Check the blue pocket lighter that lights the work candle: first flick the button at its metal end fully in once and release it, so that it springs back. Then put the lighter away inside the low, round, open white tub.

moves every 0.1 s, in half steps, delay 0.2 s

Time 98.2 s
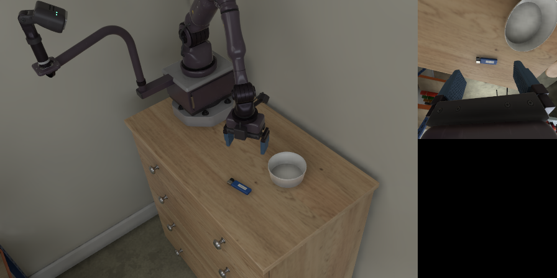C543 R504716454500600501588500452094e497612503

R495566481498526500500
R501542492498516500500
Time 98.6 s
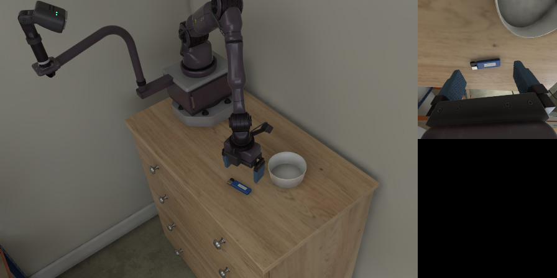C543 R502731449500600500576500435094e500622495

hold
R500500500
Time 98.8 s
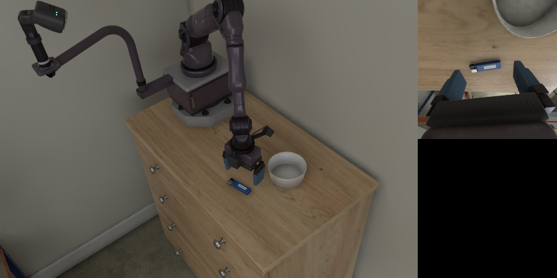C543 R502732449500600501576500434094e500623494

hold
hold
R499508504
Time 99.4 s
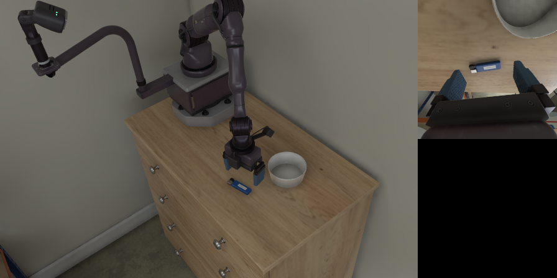C543 R502733449500600500576500435094e500624493

R499540510500502500500
R499532506
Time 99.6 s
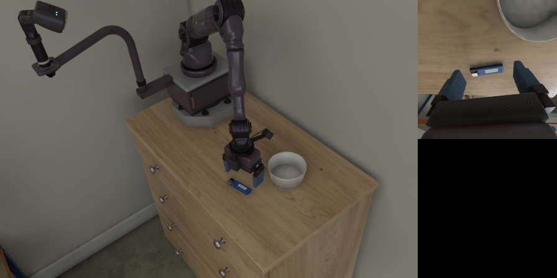C543 R502737450500600500576500435094e500627492

R500522502
R500512500
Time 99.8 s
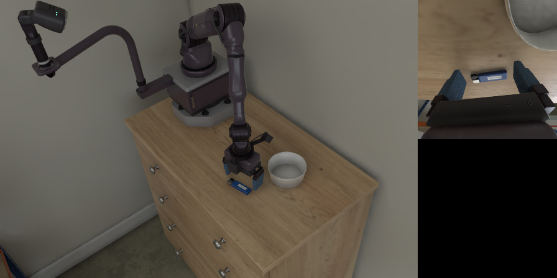C543 R502741451500600500575500434094e501629490

hold
hold
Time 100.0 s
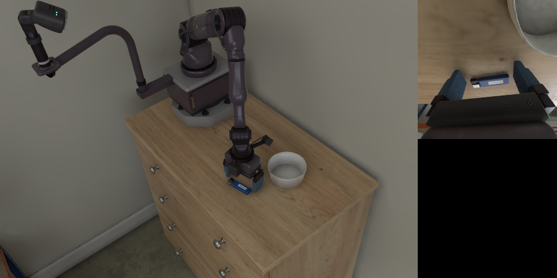C543 R502743452500600500575500434094e501630490

R500500500500500500470
hold
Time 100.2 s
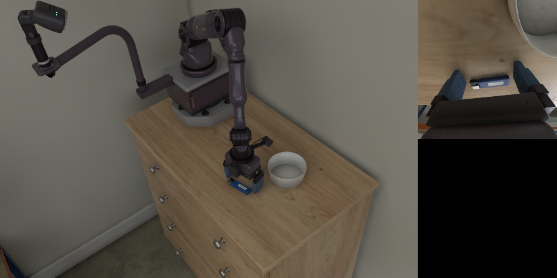C543 R502744451500600500575500434094e501630490

hold
hold
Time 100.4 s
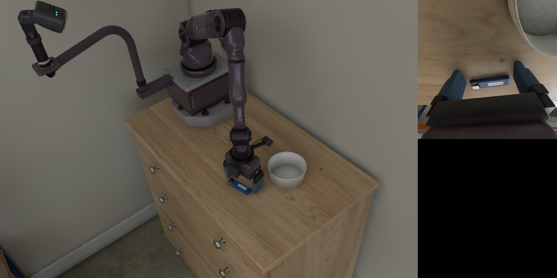C543 R502744451500600500575500434080e501630490

hold
hold
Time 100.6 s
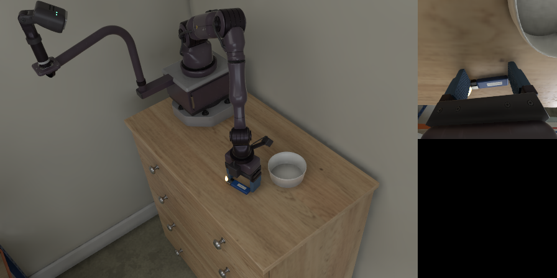C543 R502744451500600500575500434074e501630490

R500500500500500500519
hold
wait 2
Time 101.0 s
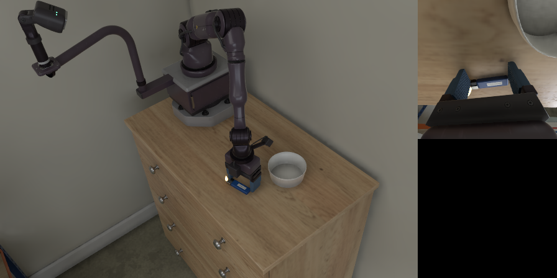C543 R502744451500600500575500434088e501630490

hold
hold
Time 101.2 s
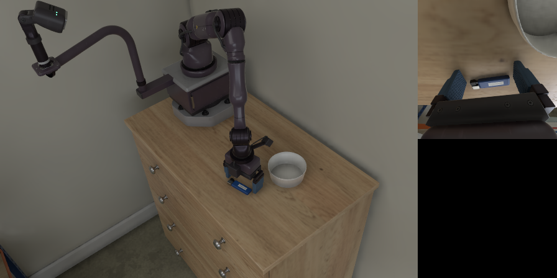C543 R502744451500600500575500434093e501630490

R498490498
R498478498500496500500
R495476495500478500500
R493480491500456500500
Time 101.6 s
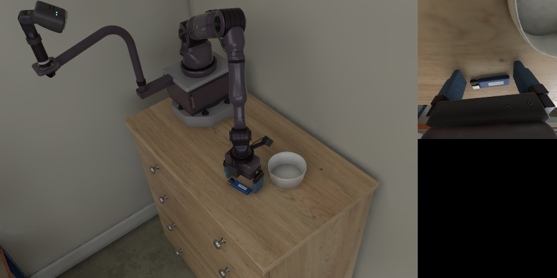C543 R501742451500600500575500434093e500629490

R489488488500428500500
R490494486500402500486
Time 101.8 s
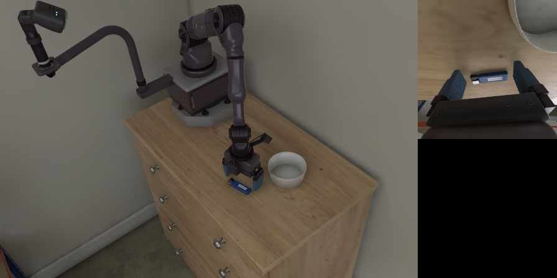C543 R501740451500600500579500439093e499628491

R490498486500390500500
R492500487500386500473
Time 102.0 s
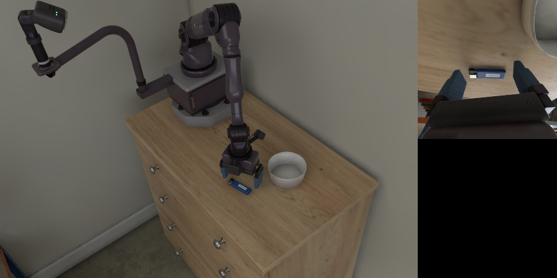C543 R500739449500600500596500470093e494627489

R493504491500392500500
R495510493500404500485
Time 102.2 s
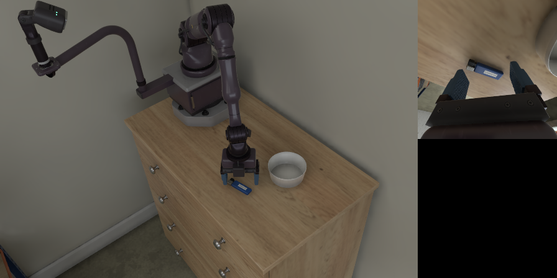C543 R499739448500600500599500512069e490627487

R497514495500426500500
R498516498500450500500
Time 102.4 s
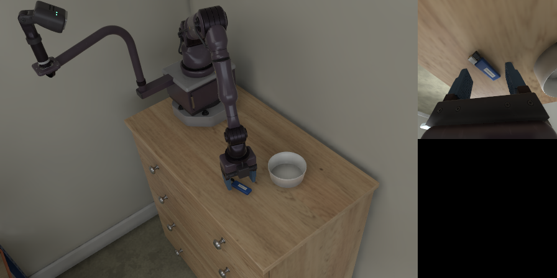C543 R498739447500600500587500550054e486628486

R500518500500472500500
R500514500500488500500
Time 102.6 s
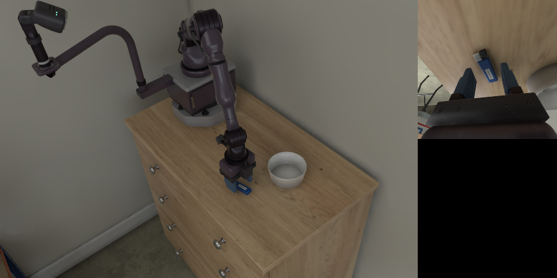C543 R498741446500600500572500570050e485629484

R500510500
hold
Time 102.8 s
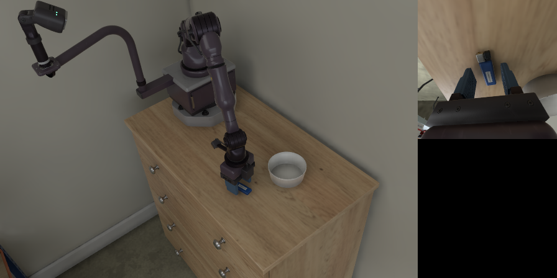C543 R498743446500600500566500576050e485630484

R500502500
hold
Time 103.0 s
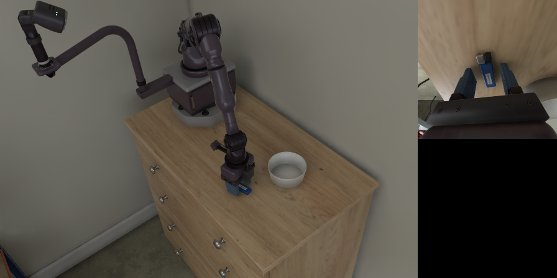C543 R498743446500600500565500576050e485631484

hold
R500500500500500500465
hold
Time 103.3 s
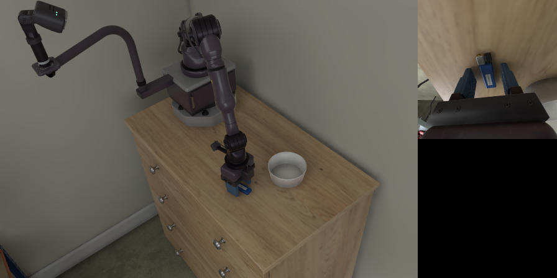C543 R498744446500600500565500576050e485631483

hold
hold
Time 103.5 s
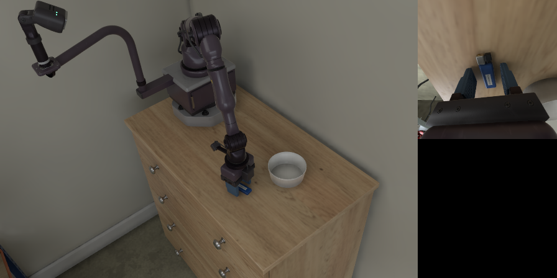C543 R498744446500600500565500576026e485631483

hold
hold
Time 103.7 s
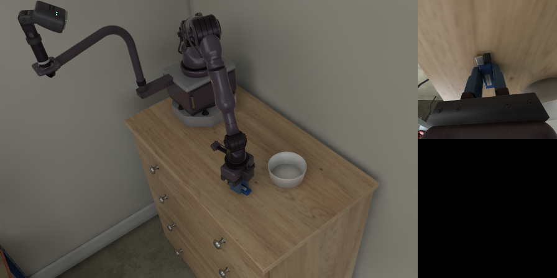C543 R498744446500600500565500576022e485631483

hold
R500500500500500500490
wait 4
R502478502
R506454503
R514428504
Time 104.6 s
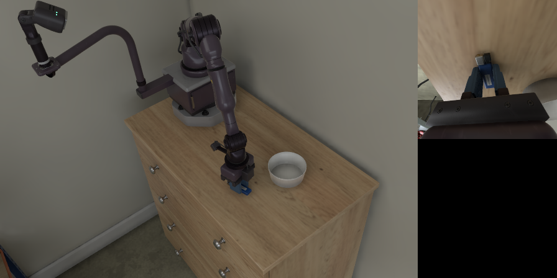C543 R498742447500600500565500576022e484630484

R525412506
R551420511
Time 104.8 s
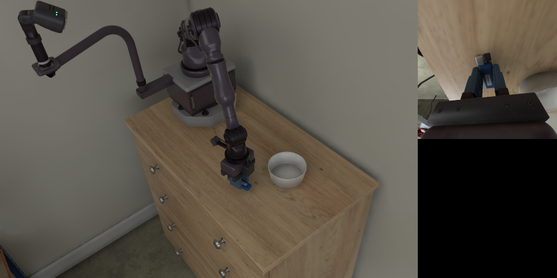C543 R499735447500600500565500576022e484624487

R578442519
R596470523
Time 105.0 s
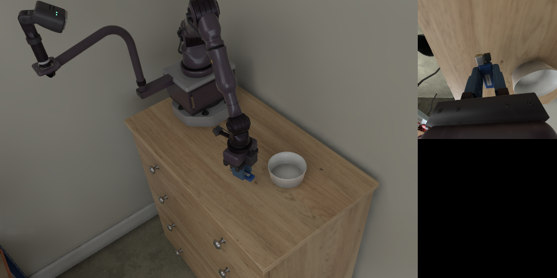C543 R502727447500600500565500576022e484621490

R601490526
R595506525
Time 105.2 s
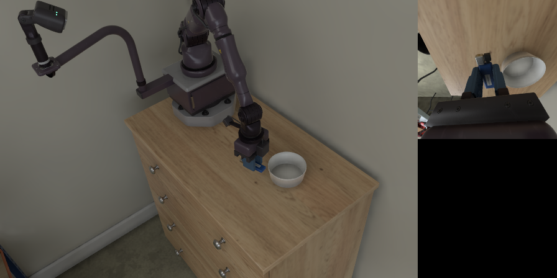C543 R514721450500600500565500576022e491617495

R582514519
R559522514
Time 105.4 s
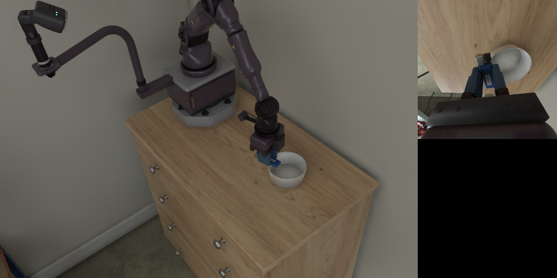C543 R525722453499600500565500576022e497618496

R537524509
R520520505
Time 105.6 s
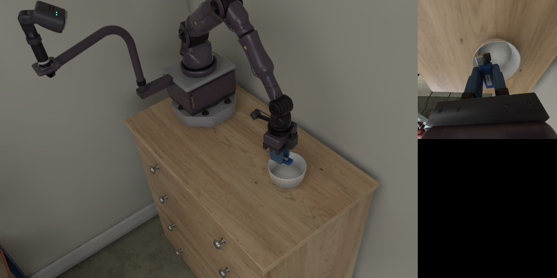C543 R532724455499600500565500576022e501621497

R508510501
hold
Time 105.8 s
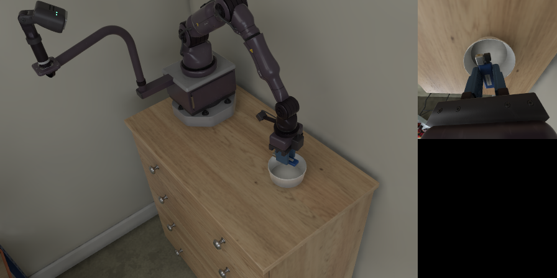C543 R534726456499600500565500576022e503623496

hold
R500514500
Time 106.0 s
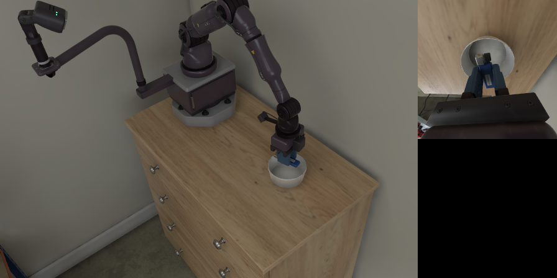C543 R534727456500600500565500576022e503623496

R502528498
R502538498
R502544498
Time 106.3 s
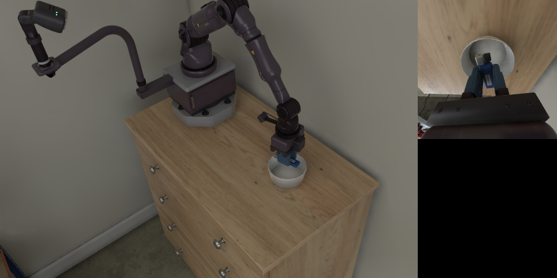C543 R534729456500600500565500576022e504625495

R502544500
R500542500
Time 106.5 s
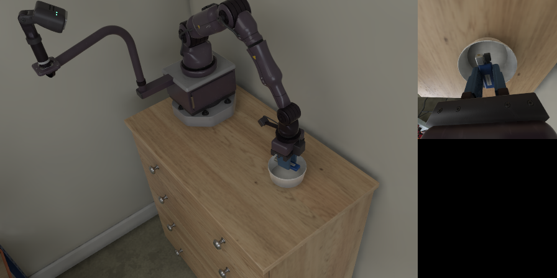C543 R535733455500600500565500576022e505628493

R500532500
R500524500
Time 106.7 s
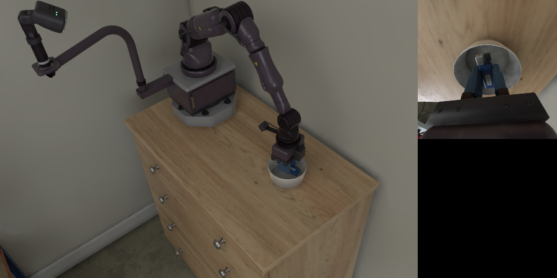C543 R535738455500600500565500576022e506632492

R500514500
R500506500
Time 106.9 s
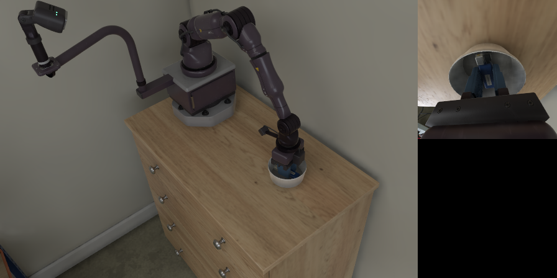C543 R535741455500600500565500576022e507633491

R500502500
hold
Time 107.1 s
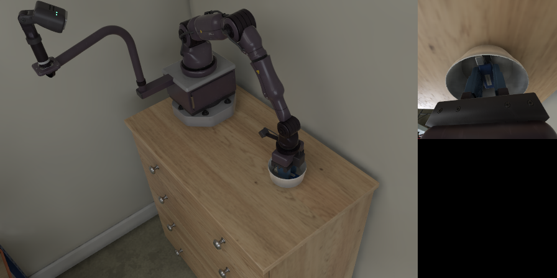C543 R535743455500600500565500576022e507634491

hold
R500500500500500500523
